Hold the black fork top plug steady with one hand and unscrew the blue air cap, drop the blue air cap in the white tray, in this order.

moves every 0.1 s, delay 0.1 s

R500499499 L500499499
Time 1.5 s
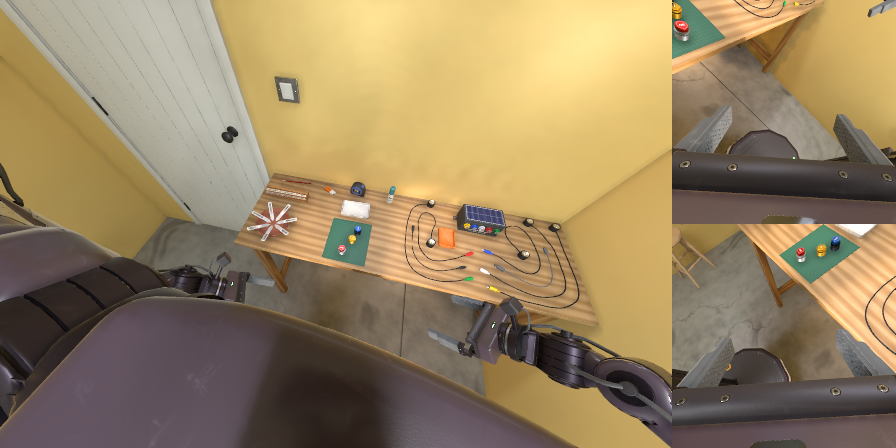C556 R565651284442567547571512570110e620571186 L457658295585553503530456415110e383545292

B503498504
B509493515
R501500499 B519486529
B528480542
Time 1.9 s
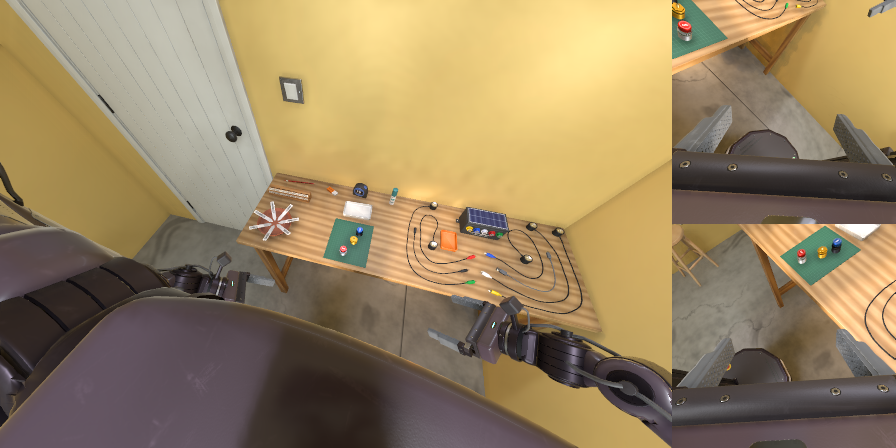C556 R565651285443567547571511570110e622572187 L458658296585553503530456415110e385545294

B536475554
L504500502 B542472563
B547469569
B549468572
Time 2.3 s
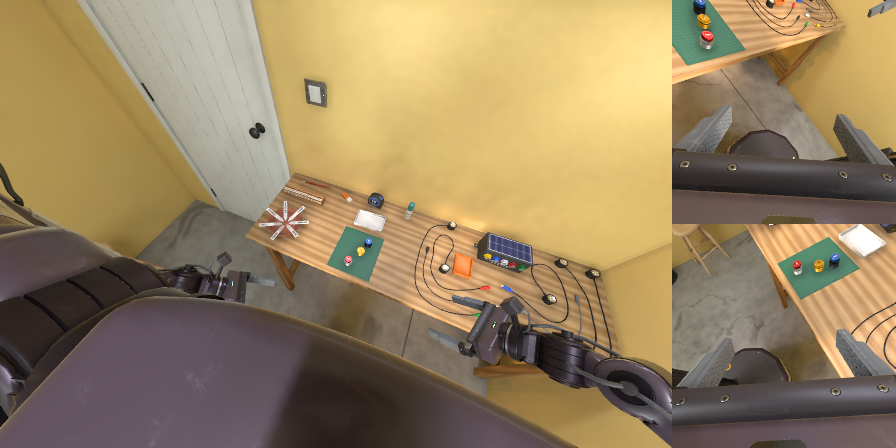C556 R565651285442567547571512570110e620571186 L457658295585553503530456415110e383545293

B548469572
B546470569
B542472564
B536476555
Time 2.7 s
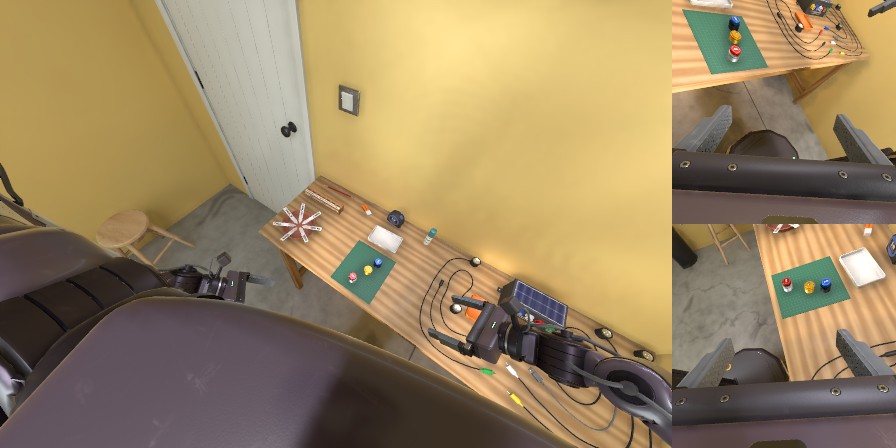C556 R564651284442567547571512570110e619571185 L456658295585553503530456415110e382545292

B528480543
B520486530
B510493516
hold
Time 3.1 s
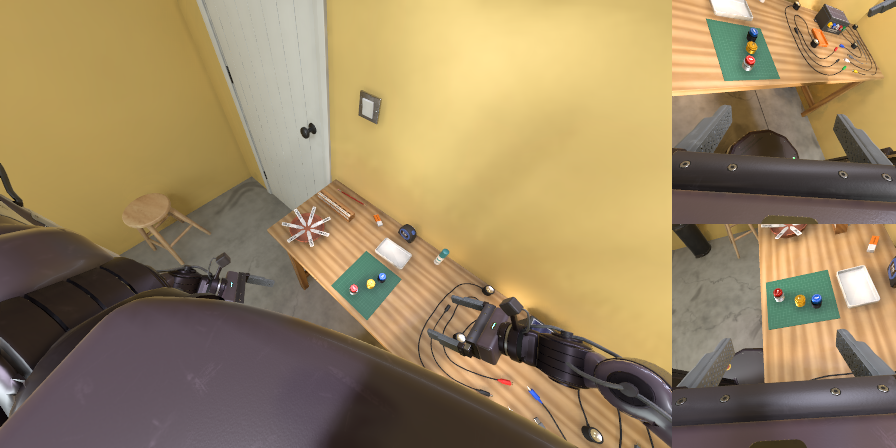C556 R564651284442567547570512570110e618571184 L456658294585553502530456415110e381545291

hold
hold
hold
hold
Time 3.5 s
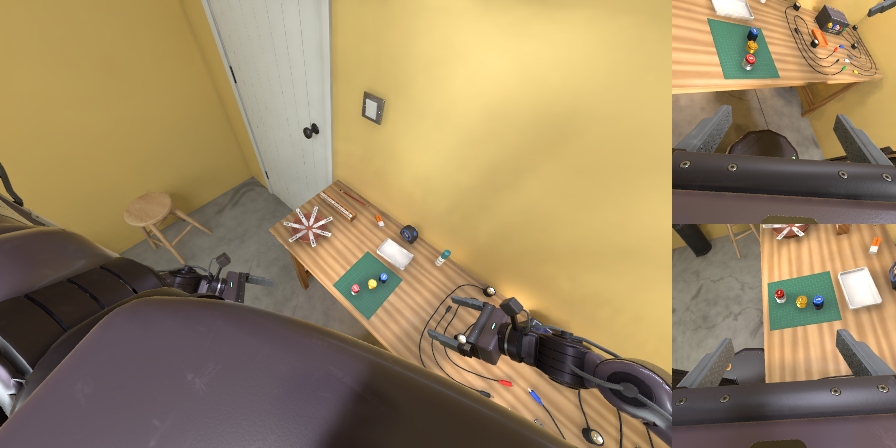C556 R565651284443567547571512570110e621571186 L457658295585553503530456415110e384545293

hold
hold
hold
hold
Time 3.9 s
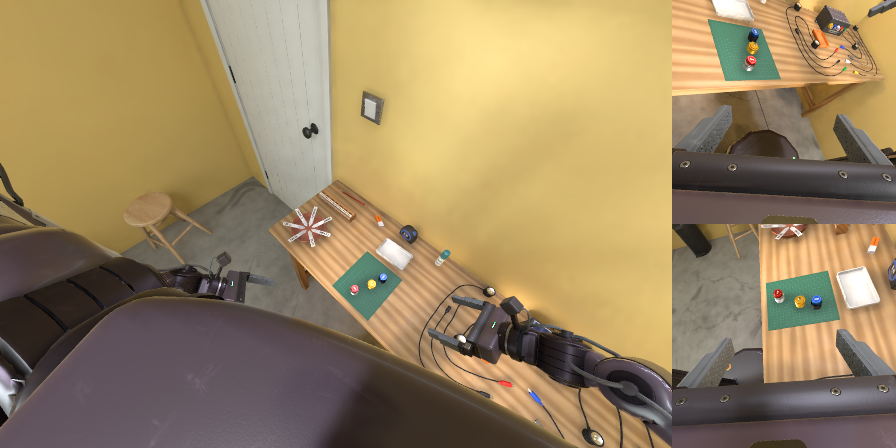C556 R565651284442567547571512570110e620571185 L457658295585553503530456415110e383545292

R500501498 L499501499
R500506499e500508500 L500507500e500507500
R500514500e500516500 L501514500e500515500
R500521500e499522500 L500520499e499521499
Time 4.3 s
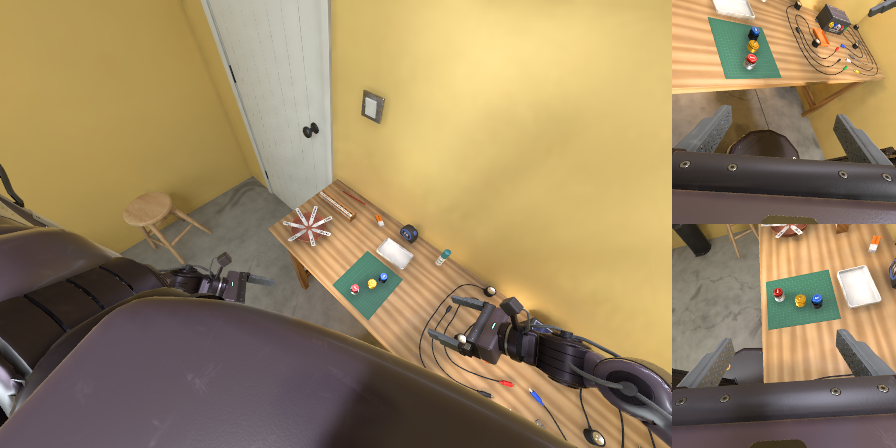C556 R565651284442567547571512570110e620572186 L457659295585553503530456415110e383545292

R500522499e498524500 L500522499e498523497
R500522498e499523500 L499522499e498523498
R500520498e500521500 L500520498e500521500
R500520499e500521500 L500520498e500521500
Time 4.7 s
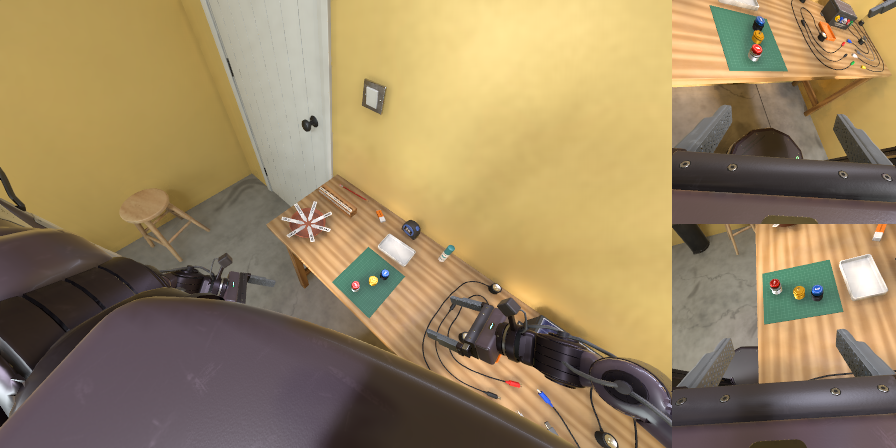C556 R565653284442567547571512570110e619573186 L457660295585553503530456415110e382547291

R500519499e500520500 L500519499e500520500
R500518499e500519500 L500518499e500518501
R500517498e500518500 L500517499e500518500
R500517498e500519500 L500517499e500518500
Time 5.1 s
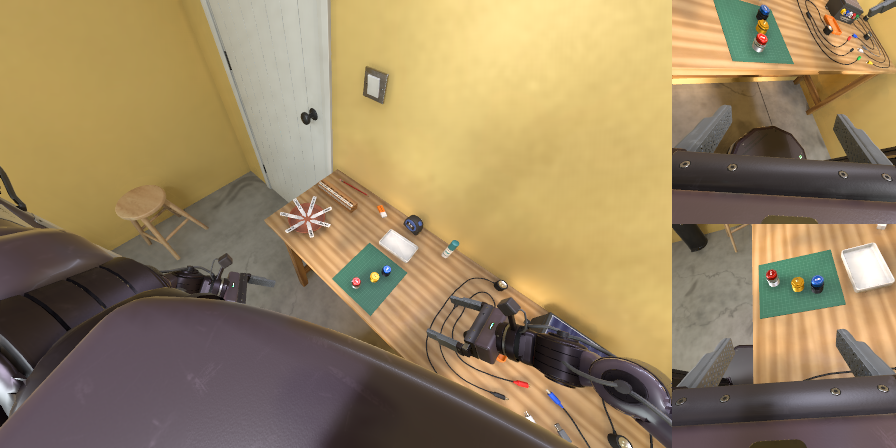C556 R565653284442567547571512570110e619573185 L457660295585553502530456415110e382547291

R500517499e501518500 L500517499e501518501
R500513499e502514501 L500513499e503514504
R500506499e502507501 L500506499e502506503
Le501502501
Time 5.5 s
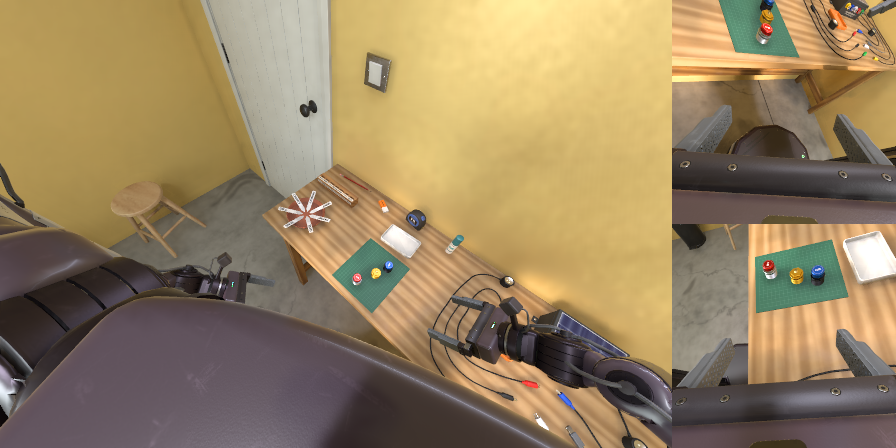C556 R565651284442567547571512570110e620571186 L457658295585553502530456415110e383545292

L500500499
hold
hold
R499500501501500500460 L504498504501501501460
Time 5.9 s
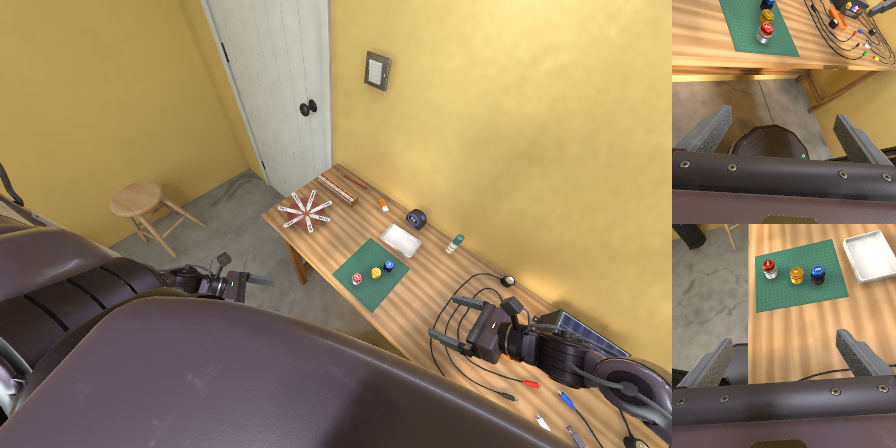C556 R565651284442567547571512570110e620571186 L457658295585553503530456415110e383545292

R499500503501499501460 L511496509502501502460
R499500506502498502460 L522493517504503503460
R498500510503497502500 L531491524507505505460
R497501514503496502500 L539489528509506507460
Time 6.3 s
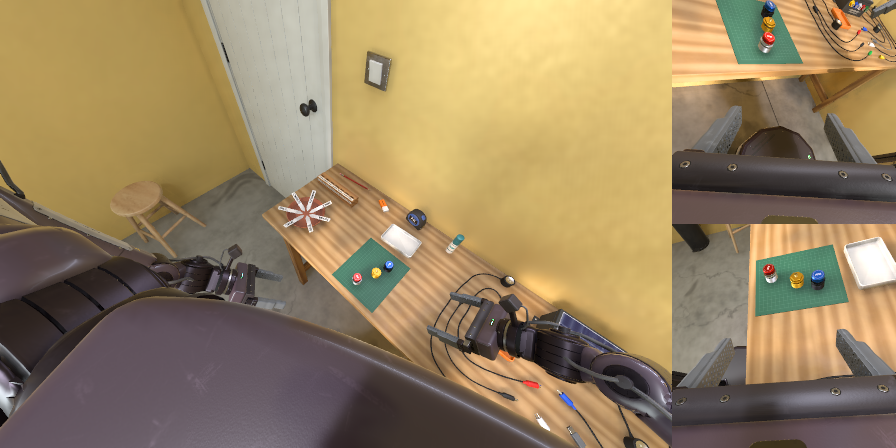C556 R564651288440564547568511572097e619577187 L466656303582557502528463411074e383543293

R497501515504495503460 L543489528510507508461
R497502515504496503461 L542491525510508509500
R498503514503497502500 L537493522509508509500
R498503514503497502500 L535494519509508508500e494578471
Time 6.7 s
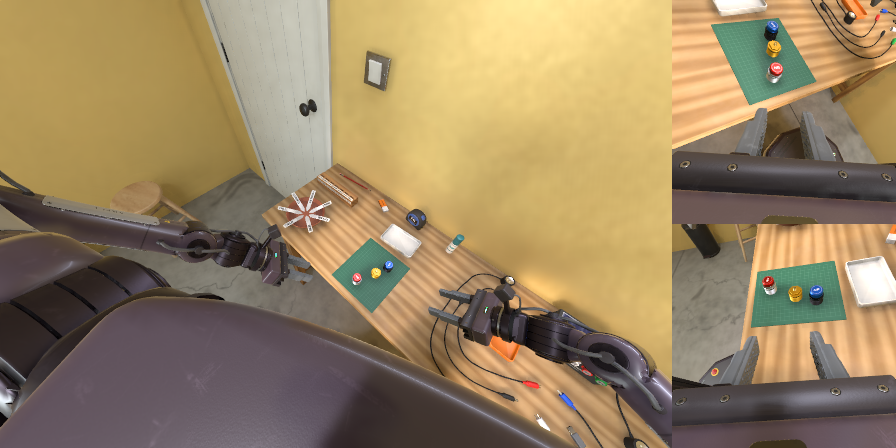C556 R563653294434560546563510577044e616586191 L484652314575567502521479405035e379557286

R498503514504496502500 L534496517510509508500e510583483
R498504515504496502500 L538497515510511509500
R499506517503497503500 L541499514510513511500
R499508519503497503500 L543499513511515512500
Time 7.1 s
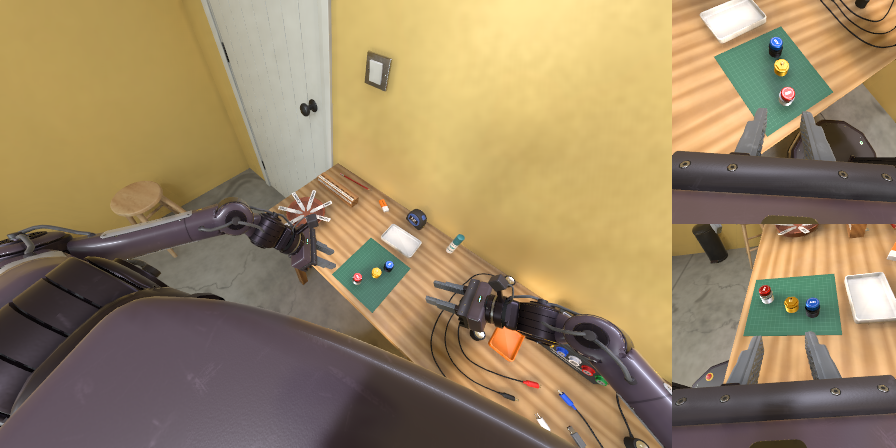C556 R562655302430555546559509580044e614594198 L500651322565576502507496400035e390590286

R498509519504497502500 L542500511512516512500
R497509518504497502500 L540502509512517512500
R495509516504497502500 L538504507512519513500
R495510516504497502500 L536505506511520513500e558498542
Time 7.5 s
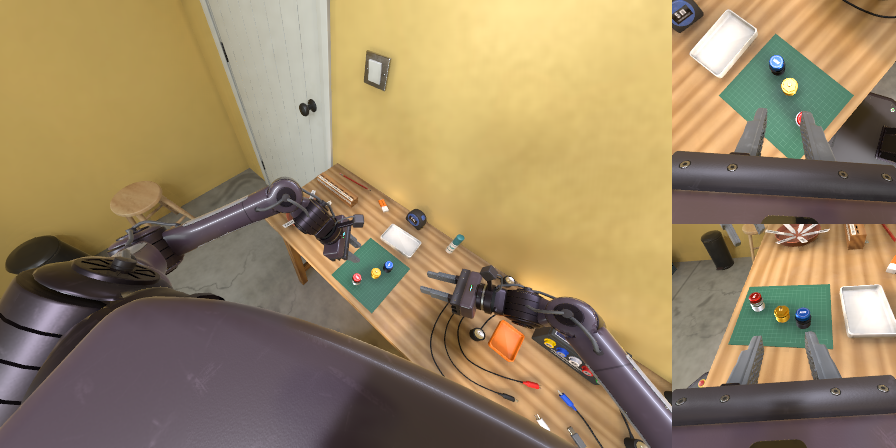C556 R560659310426549545555506584044e611601207 L518652327550587501480513403035e414602302

R495511516504497502500 L533506504510521513500e554482544
R494512517504497502500 L530507504510522514500e554474541
R492513516503498502500 L527509502509524514500e556469535
R491513514503498502500 L524511501508526514500e558466528
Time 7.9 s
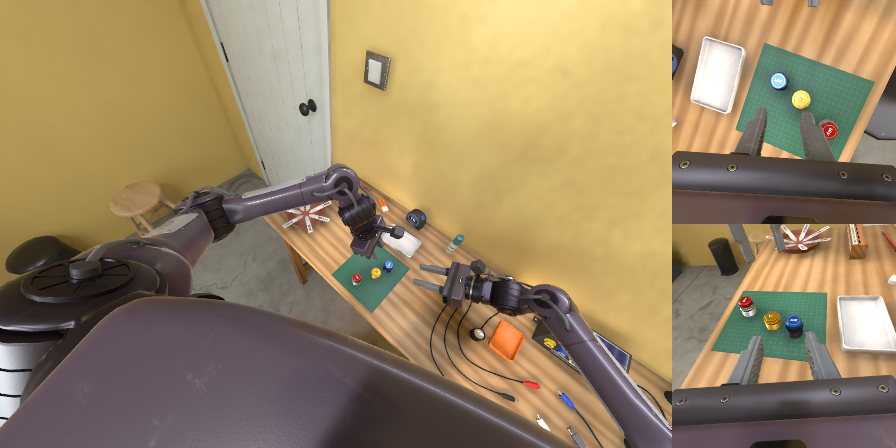C556 R558664317422544544551503586044e607605216 L532656329531595500445518418035e437592319

R489514512503498502500e496502524 L520512500507527515500e559465520
R488514511503498502500e499499524 L517513499505527515500e560465512
R489513510503498501500e498499522 L512512498503525513500e555468504
R489511507502498501500e497500519 L508511498502521511500e547475498
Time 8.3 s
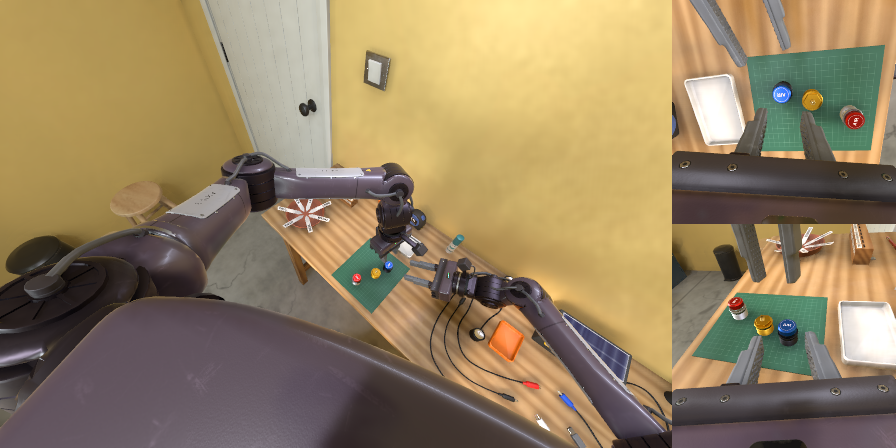C556 R553671323419539543547501588044e605606225 L540662329509600499415507448035e462577326

R491507505e498500513 L504507499502515508500e534483495
R494504502501500500500e498500508 L501504499501509505500e521491496
Re499500505 L499501499500504502500
R498500499
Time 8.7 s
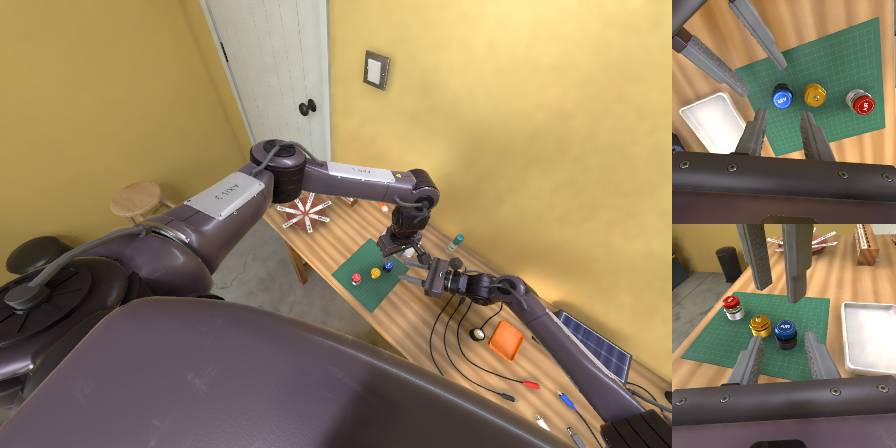C556 R550673324418538543547500589044e605606228 L541665329500600500407500463035e471572325

hold
hold
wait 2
L498500498
R498498498
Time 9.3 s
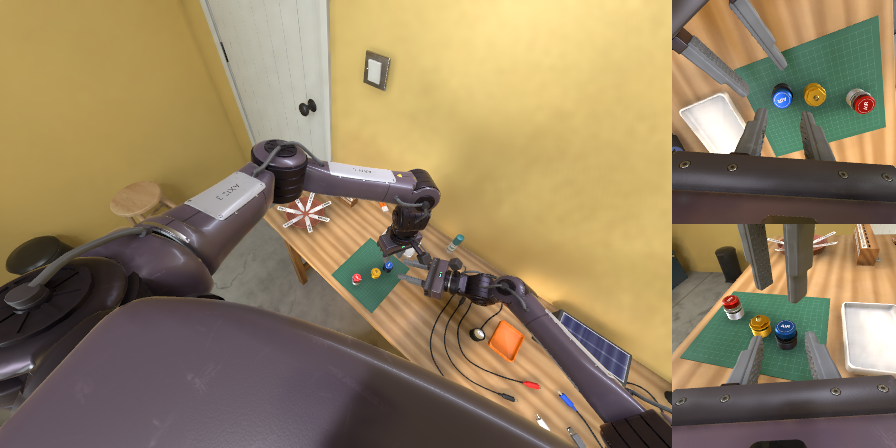C556 R550674324418538543547500588044e605606228 L541665329500600500407500463035e471572325

L498499498
hold
hold
R498500500 L498500500500501500500
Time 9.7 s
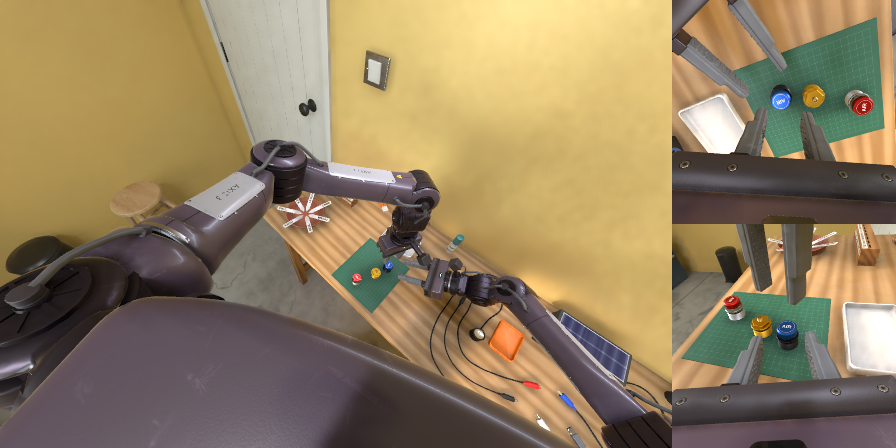C556 R550673324418538543547500588044e605606228 L541665329500600500407500463035e471572325

R496504502 L499502500
R493509504e496501513 L499505501500501500500e506497499
R489513506e495501517 L500509501e507496498
R488515508e493501519 L500510501500502500500e508499497
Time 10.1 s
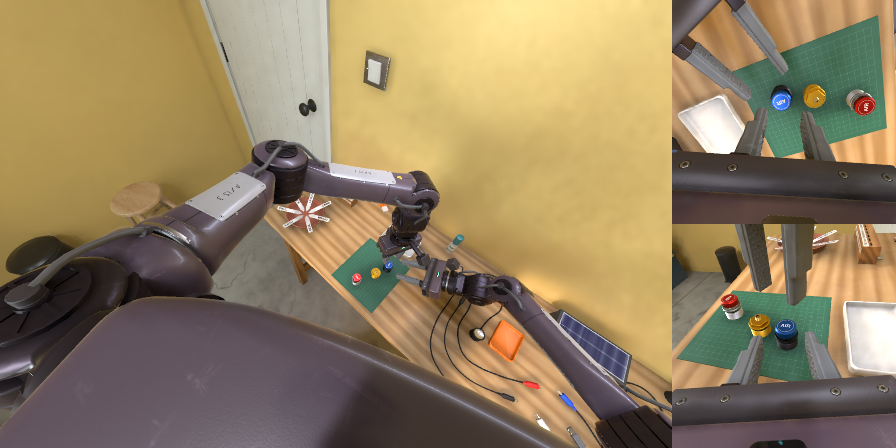C556 R548676325418538543547500589044e604606232 L541667329500600500407500464035e473572324

R487515508e492501519 L499511501500503500500e507501497
R488512507e492501517 L500512500e507501497
R490508505e494501513 L499511500501502500500e507500497
R492505503e495500510 L499509499e507500497
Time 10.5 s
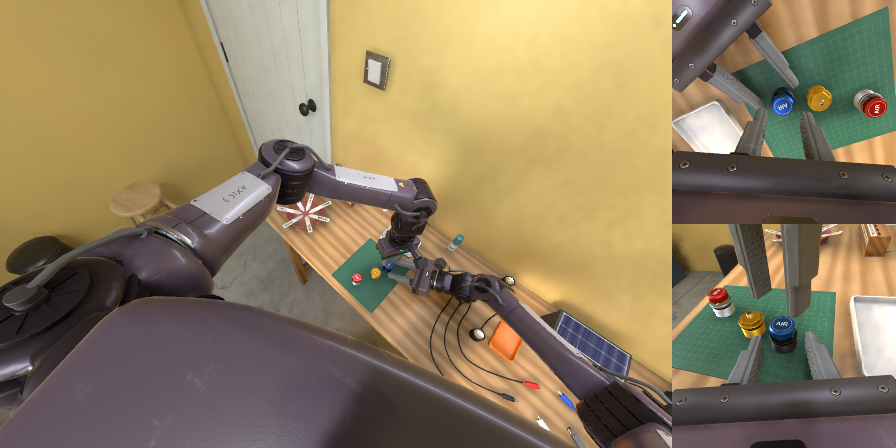C556 R543683328418538543546500589044e601607237 L542672329500600500406500467035e475572323

R495503501e497499508 L499505499500501500500
R496501501e499499506 L499503499
Re499500504
R498499499
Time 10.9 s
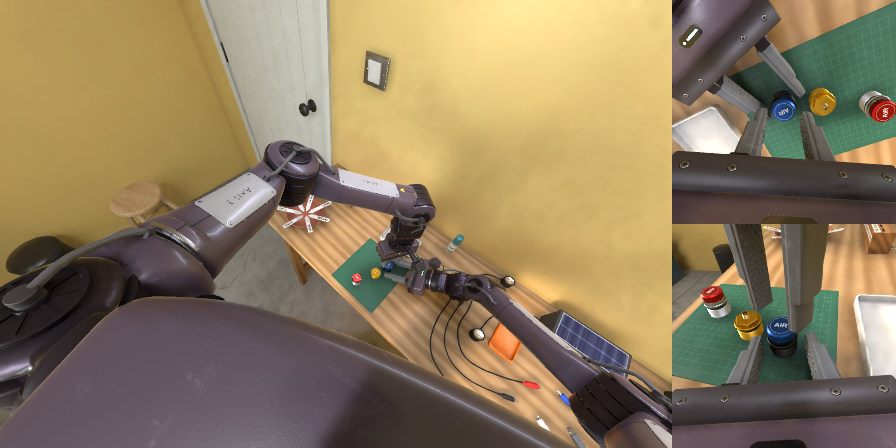C556 R542684330418538543547500588044e600606239 L542675329499600500405499468035e476572323

hold
R499499499500500500460
R499499499500500500460
R499499499500500500460
hold
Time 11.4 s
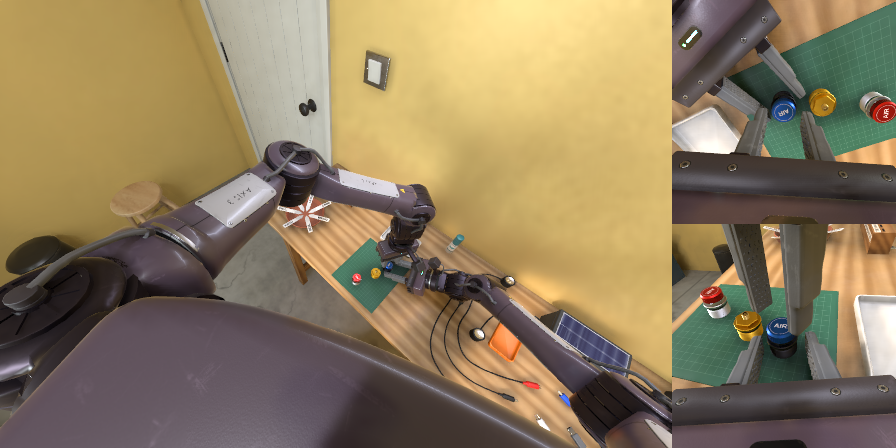C556 R542684329418538543547500588039e600606239 L542675329499600500405499468035e476572323

R499499499500500500461
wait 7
L498499500
hold
hold
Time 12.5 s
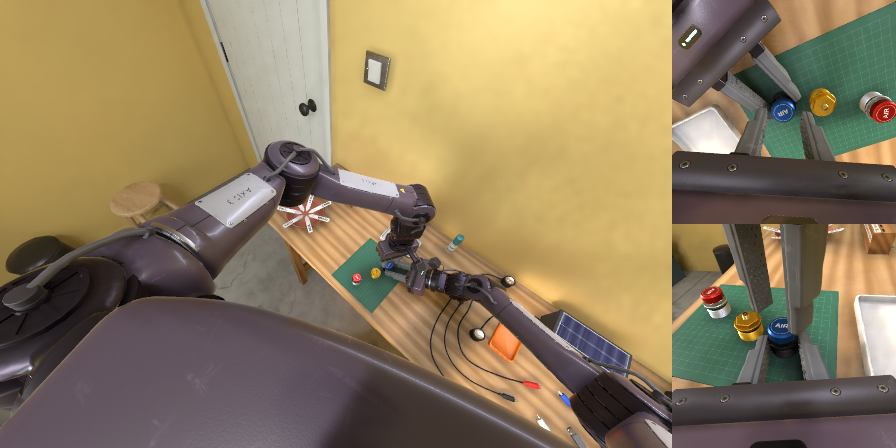C556 R542684329418538543547500588030e600606239 L542675330499600500405499468035e476572323

hold
L500504499
L500508499
L499509499
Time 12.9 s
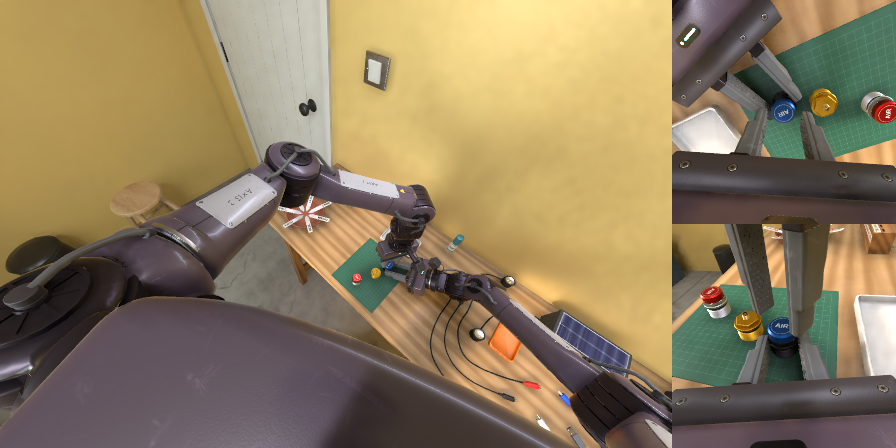C556 R542684329418538543547500588030e601606239 L542677330499600500405499469035e477573322

L499507499
L499504499
hold
hold
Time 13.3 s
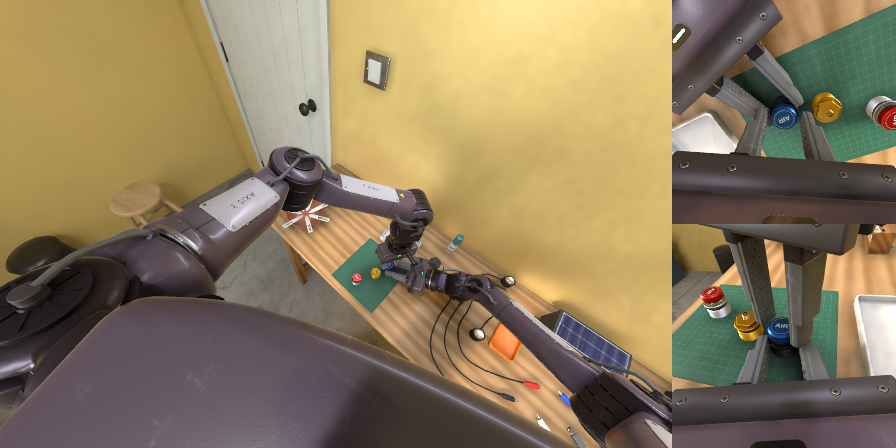C556 R542684329418538543547500588030e601606239 L542679330500600500405499469035e478574322

L498499500500500500465
hold
hold
L499500499
hold
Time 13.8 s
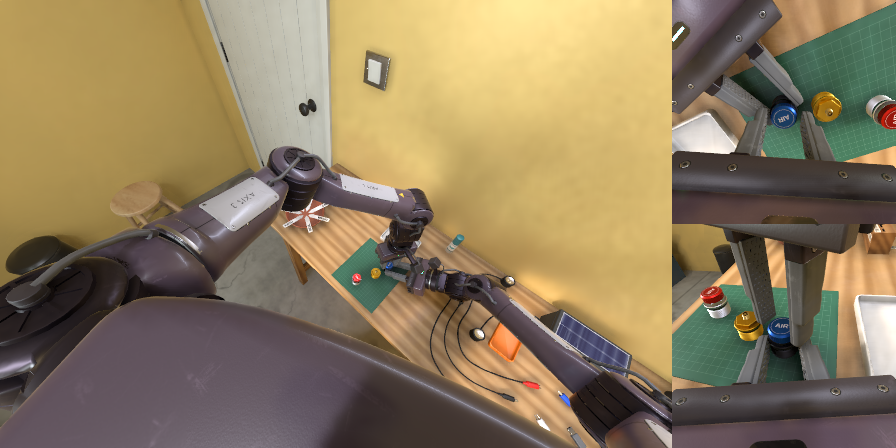C556 R542684329418538543547500588030e601606239 L542679330499600500405499469030e478574322

hold
L499499499500498499500
L499499499500484499500
L499499499500468500500
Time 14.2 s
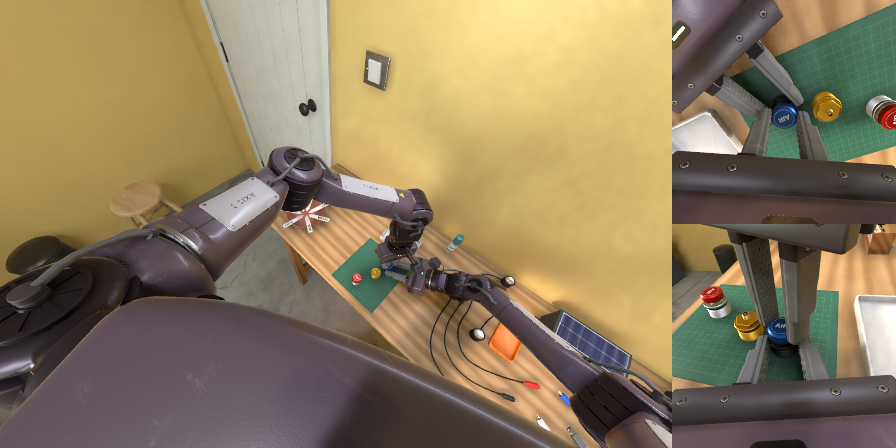C556 R542684329418538543546500589030e601606239 L542679330500600500406500465027e477575322

L499499499500455500500
L499499499500448500500
L499500499500446500500
L499499499501446500500
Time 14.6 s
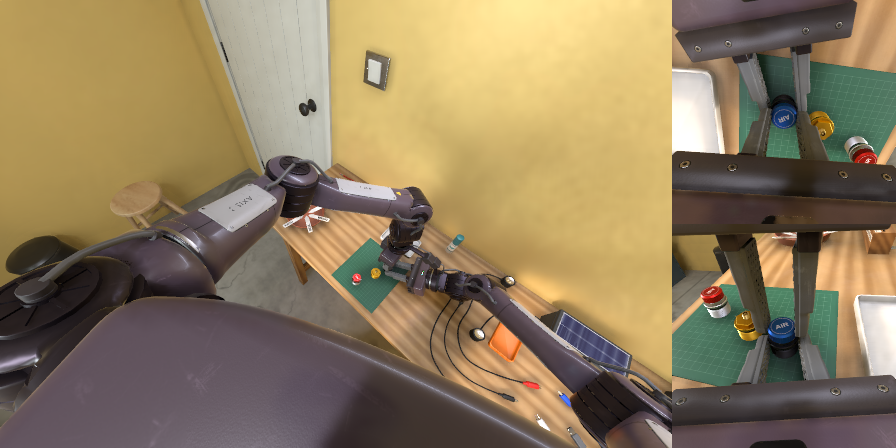C556 R542684329418538543547500588030e601606239 L542679330499600500451499413027e475580320

L499499499501445500500
L499500499500445499500
L499499500500445499500
L499499500500445500500
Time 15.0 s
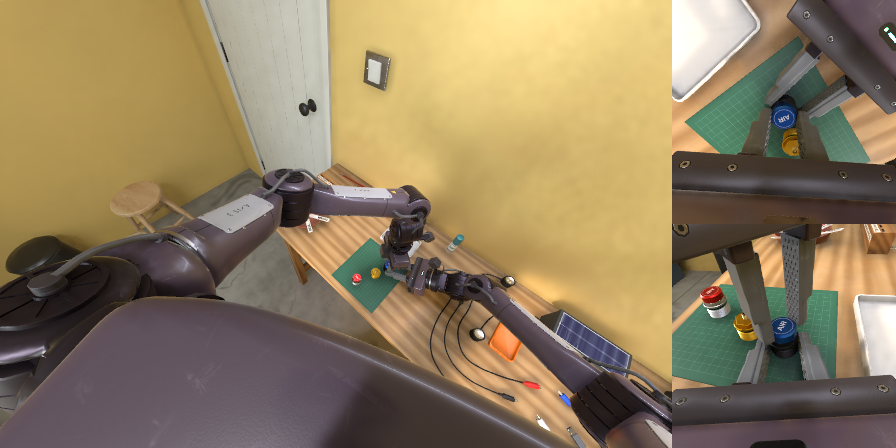C556 R542684329418538543547500588030e601606239 L542679329500600500531500405027e473586319

L499499500500445500500
R498500499 L499499500501445500500
L499499500501445500500
L499499500500446500500
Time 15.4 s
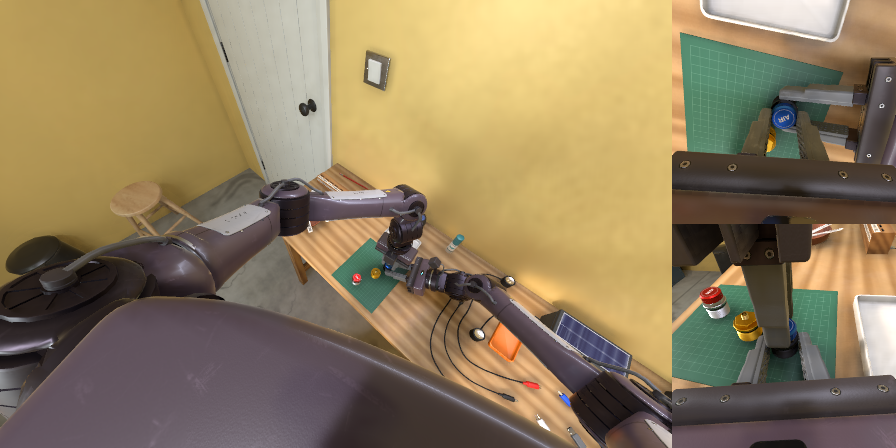C556 R542684330418538543547500588030e600606239 L542678329500600500592500460027e472591316

L499499500500445500500
L499499500501445500500
L499499500501445500500
L499499499500445500500
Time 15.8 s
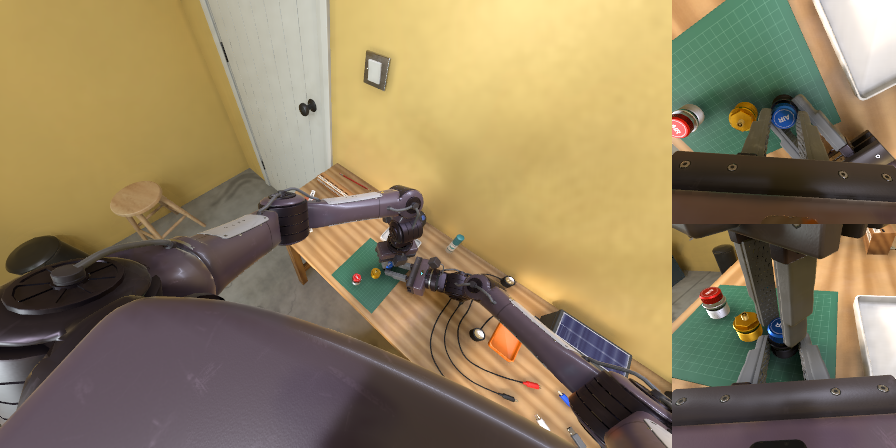C556 R542684330418538543547500588030e600607239 L542678330500600500591500541027e471595313

L499499499500446500500
L499499499500446500500
L499499499500445500500
L498499499500445500500
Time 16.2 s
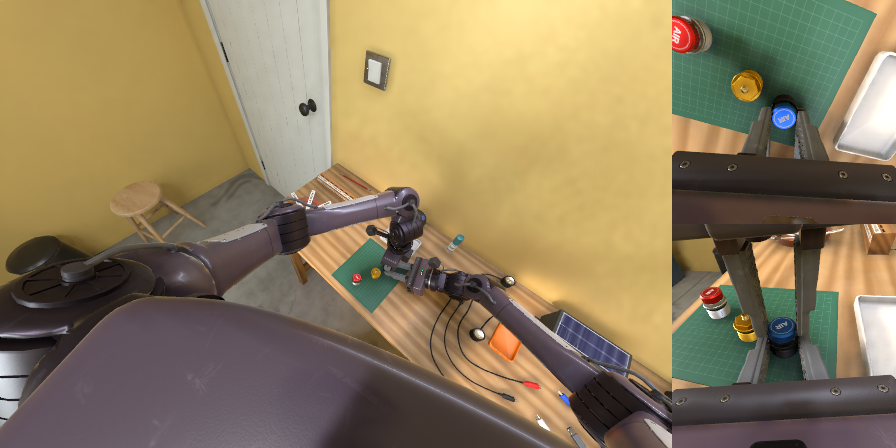C556 R542684330418538543547500588030e600607239 L542678330500600500531500595027e471600310

R499499499500500499500 L498499499500445500500
L499499499500445500500
L499499499500445500500
L499499499500446500500
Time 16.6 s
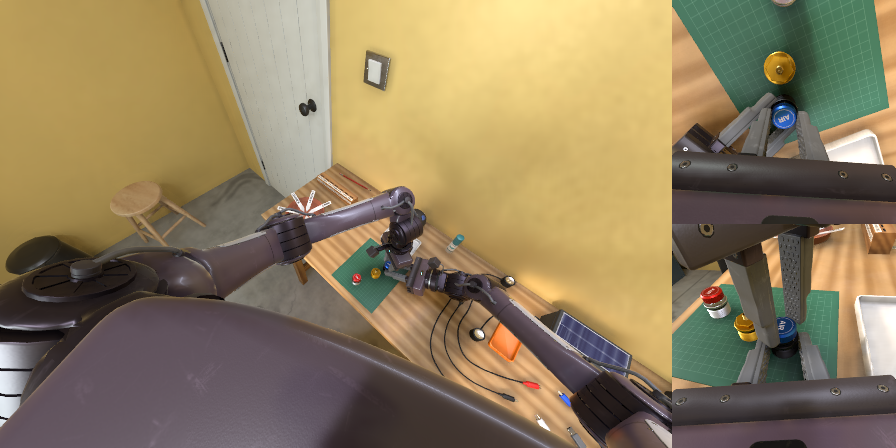C556 R542684329418538543547500589030e601606239 L542678330500600500450500587027e472604306

L499499499500446500500
L499499499500445500500
L499499499500445499500
L499499499500446499500e504513482
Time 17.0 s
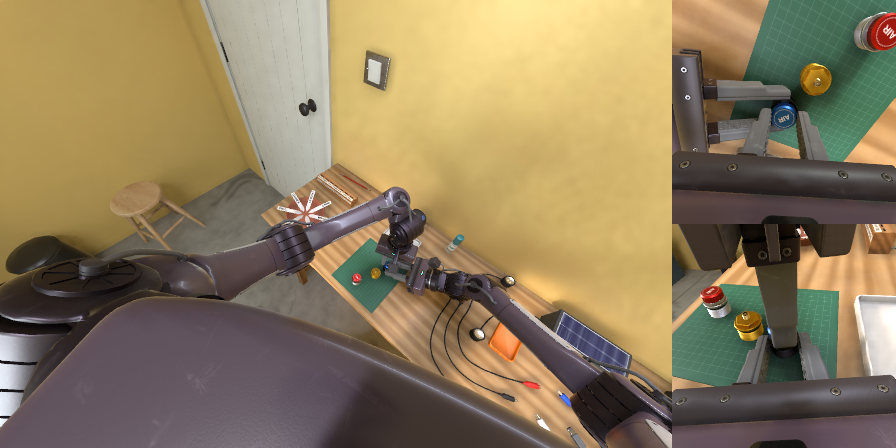C556 R542684329418538543546500589030e601606239 L542678330499600500402499522027e473607302

L500498499500452499500e506517473
L499499498500461500500e506517470
L499499498500478500500
L498499499
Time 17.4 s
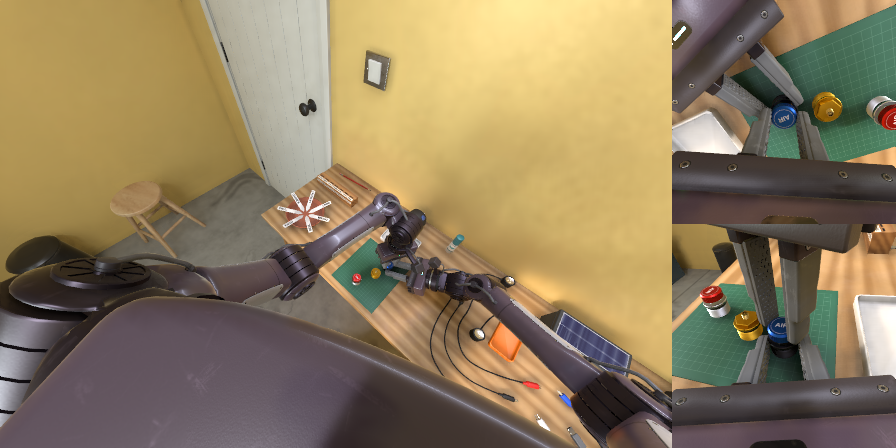C556 R542684329418539543546500589030e601606239 L542678330499600500409499458027e475614291

L499499500500499499500
hold
hold
L499499499500500500514
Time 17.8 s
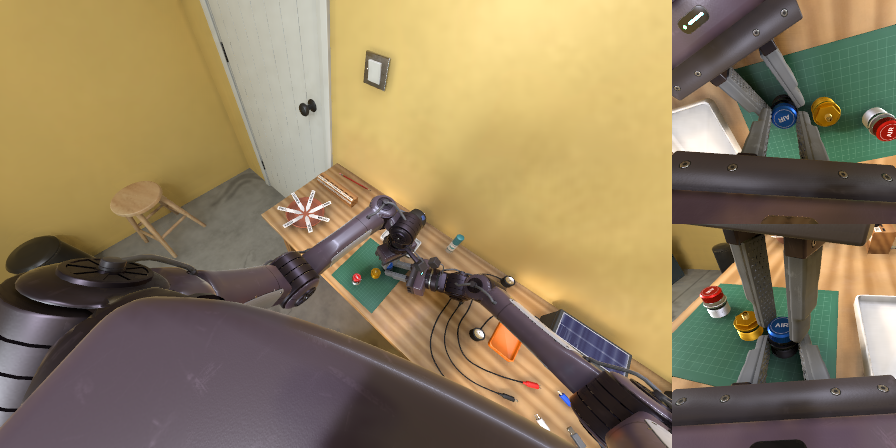C556 R542684330418539543547500588030e601606239 L542678330500600500410500455027e475614291

L499499499500500500508
hold
hold
L498499499500503500500
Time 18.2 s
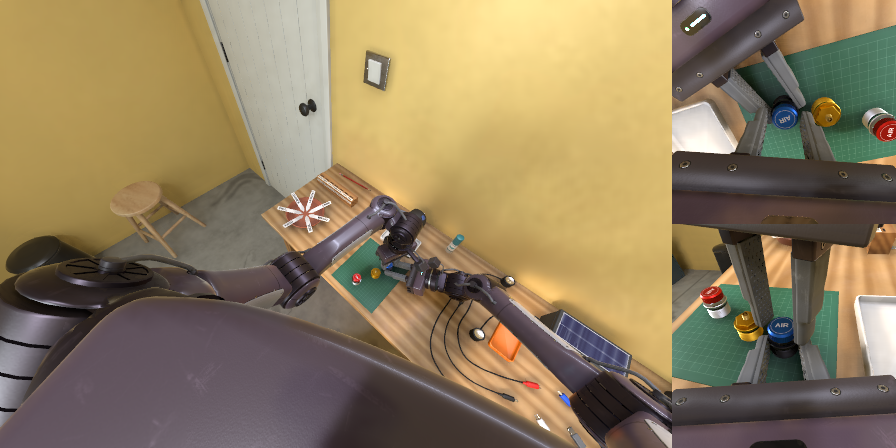C556 R542684330418538543547500588030e600606239 L542678330499600500411499455035e475614291

L498499499500514500500e500501499
L499499499500528499500e500502497
L499499498500541499500e500501499
L499499499500550500500e500499501
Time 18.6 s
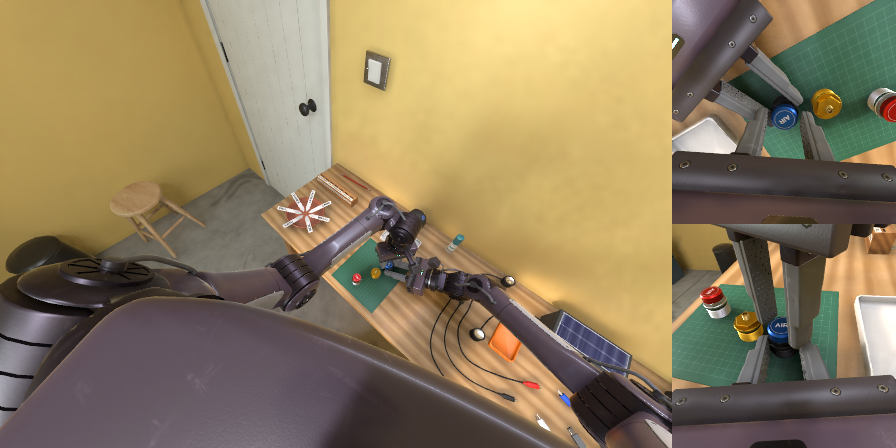C556 R542684330418538543547500588030e601606239 L542678330500600500400500493035e475615289

L499499500500554500500
L499499499500555500500
L498500500500555500500
L498499500500555500500
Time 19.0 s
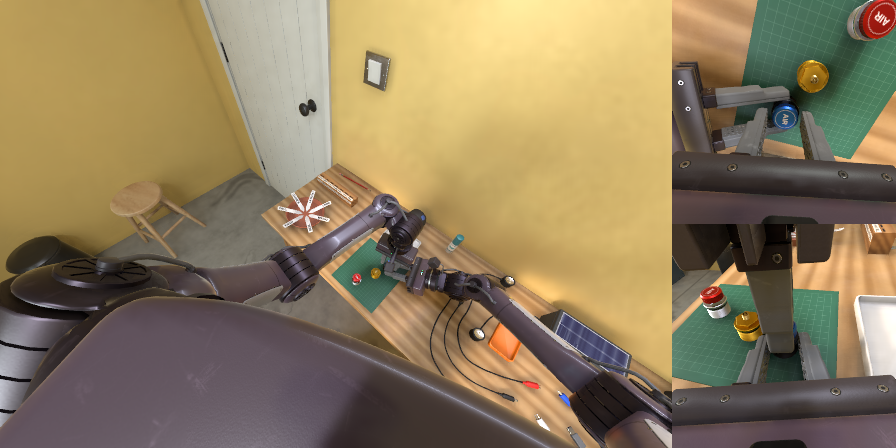C556 R542684330418538543547500588030e600606239 L542679330500600500428500569035e474612295

L498499499500555500500
L498499498500555500500
L498499499500555500500
L498499499499554500500
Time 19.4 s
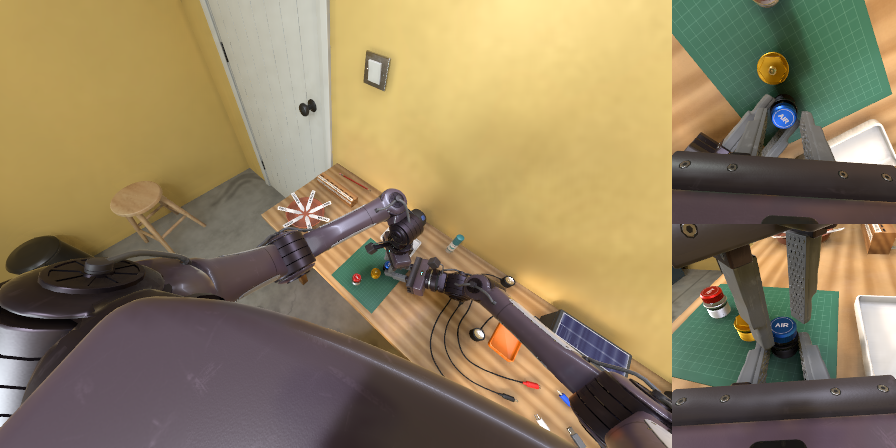C556 R542684330418538543547500588030e601606239 L542679330500600501503499600035e472607302

L498499499499554500500
L499499499500555499500
L499499500500555499500
L499499500500555500500e501492508
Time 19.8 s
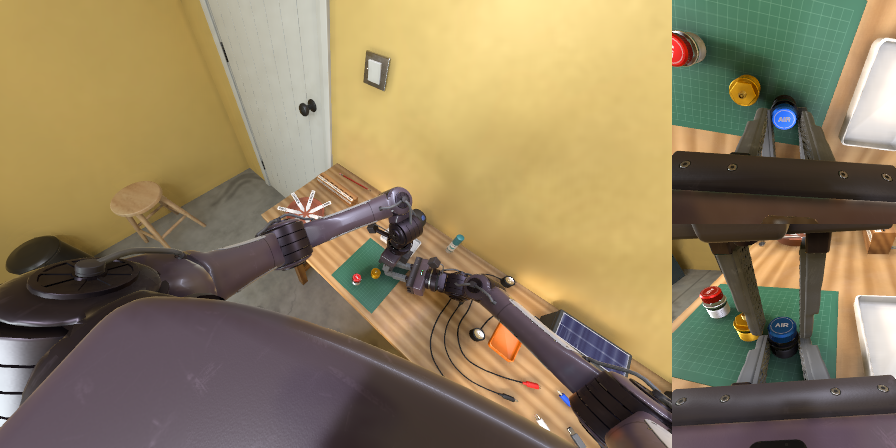C556 R542684330418538543547500588030e601606239 L542679330500600500576500565035e471603307

L499499499500554500500
L500499497500555499500
L500499497500555499500
L498499500500555500500
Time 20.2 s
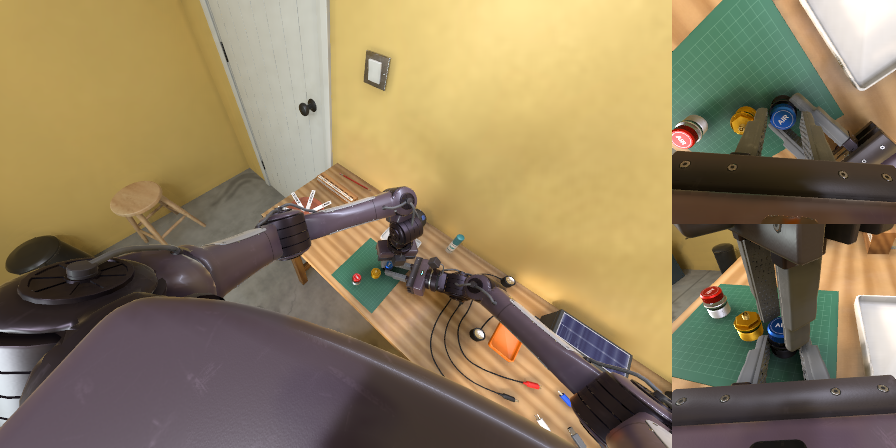C556 R542684329418538543547500588030e601606239 L542678330500600500599500488035e471599311

L499500498499555500500
L499500499500555500500
L499499500500555500500
L498498499500555500500
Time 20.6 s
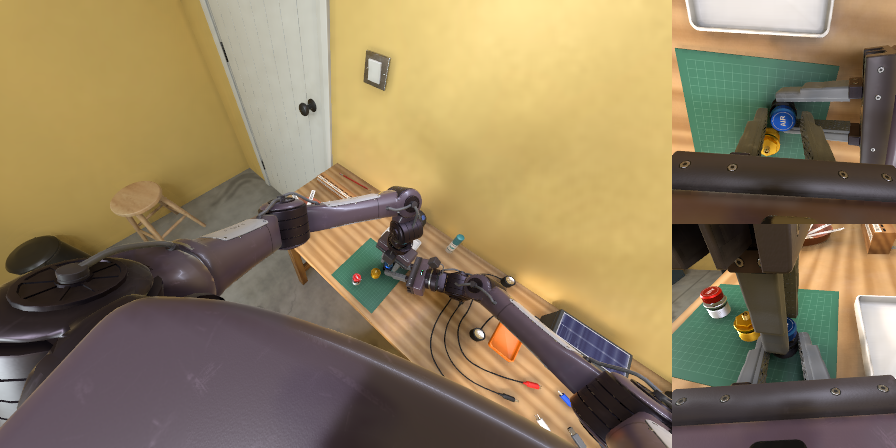C556 R541684329418538543546500589030e601606239 L543678330500600500558500418035e472594314

L496499498500555500500
L498499499500555499500
L499500499499555500500
L498499499500555500500
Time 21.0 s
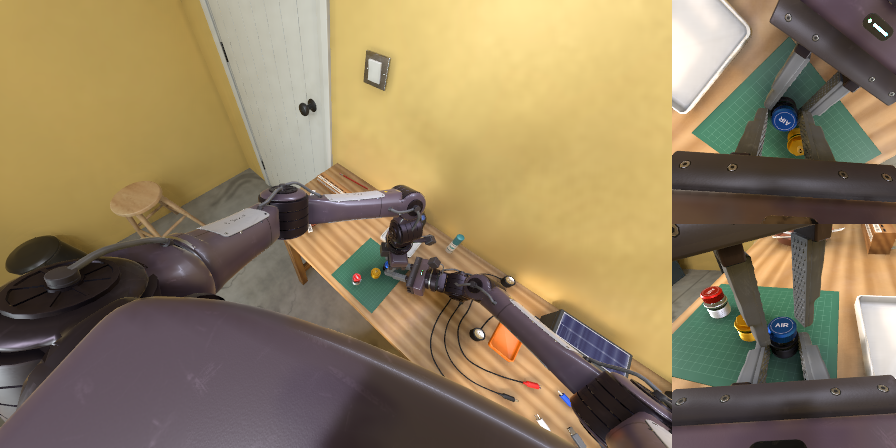C556 R542684330418538543547500588030e601606239 L542679330500600500478500402035e473590317

L500499499500555499500e506482507
L499499499500553500500e511473509
L499498500500546500500e512473507
L498499500500535500500e509480504
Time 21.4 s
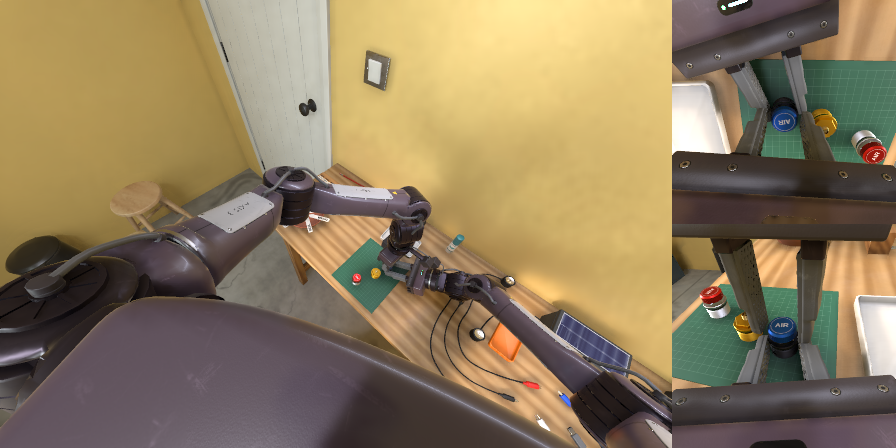C556 R542684329418538543547500588030e601606239 L542679330500600500416500446035e475580321

L499499498500519500500
L499499497499506500500
hold
L499500499500500500465
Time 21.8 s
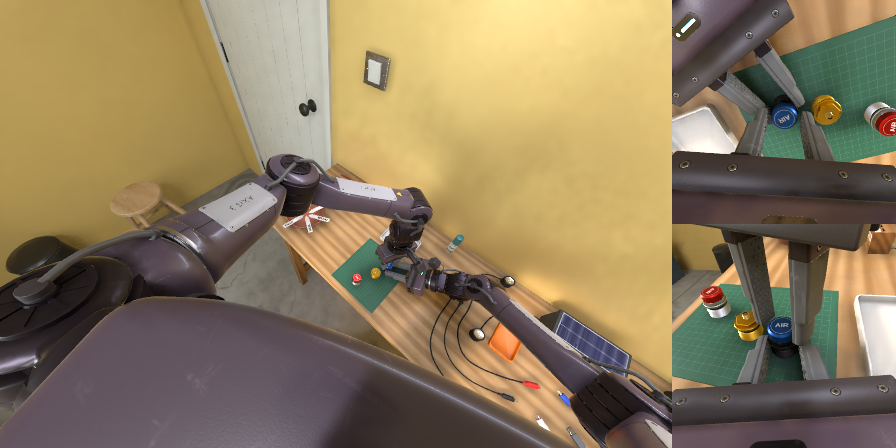C556 R542684329418538543547500588030e600606239 L542679330499600500408499461035e476577321

hold
hold
hold
hold
hold
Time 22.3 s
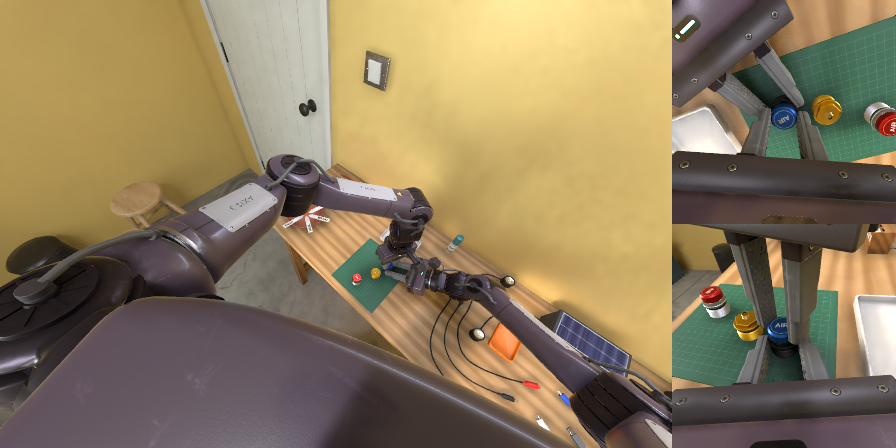C556 R542684330418538543547500588030e600606239 L542679330499600500408499461027e476577321

L499500499500498499500
L499500499500486499500
L499500499500472500500
L499500499500458500500
